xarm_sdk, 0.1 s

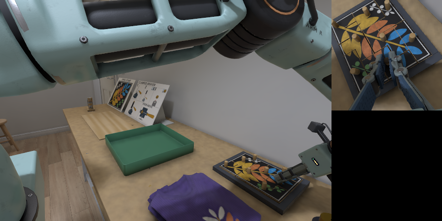R 689 -83 49, 21 57 -80, 94 -34 1, 10. Base. Camera 135 -213 385, 57 78 -27, 81 -59 0
arm.set_servo_cartesian([689.5, -83.1, 49.4, 179.4, -37.3, 70.3])
arm.set_gripper_position(64)
base.move(0.0, 0.0, 0.0)

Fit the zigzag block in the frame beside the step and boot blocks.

arm.set_servo_cartesian([689.2, -82.8, 48.1, 179.5, -37.2, 70.3])
arm.set_gripper_position(145)
base.move(0.0, 0.2, 0.0)
